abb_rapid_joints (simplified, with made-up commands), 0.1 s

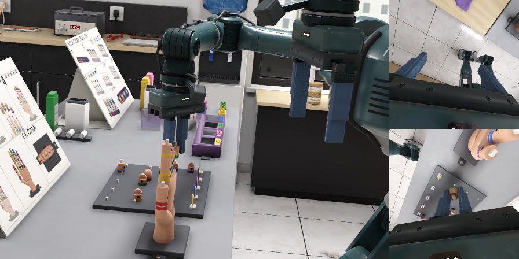R joints 95 31 -92 95 94 -90 -56, 474 -112 151, -1 0 -100, 87 50 -1, 17. L joints -15 125 33 105 126 -94 31, 379 340 332, 0 0 -100, 0 -100 0, 110. Torso joints 360. Base. Camera 684 1033 512, -20 -94 -27, -98 19 7
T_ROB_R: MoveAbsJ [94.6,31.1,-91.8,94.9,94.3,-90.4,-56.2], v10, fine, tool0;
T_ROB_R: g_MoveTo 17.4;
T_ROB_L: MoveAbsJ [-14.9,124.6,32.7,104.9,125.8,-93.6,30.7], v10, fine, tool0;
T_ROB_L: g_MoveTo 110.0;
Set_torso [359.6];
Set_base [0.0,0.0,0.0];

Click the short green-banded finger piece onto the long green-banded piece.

T_ROB_R: MoveAbsJ [99.3,22.4,-90.8,86.4,98.5,-93.5,-34.3], v400, fine, tool0;
T_ROB_R: g_MoveTo 0.0;
T_ROB_L: MoveAbsJ [-14.9,124.4,32.5,105.2,125.7,-93.4,30.7], v20, fine, tool0;
Set_torso [361.4];
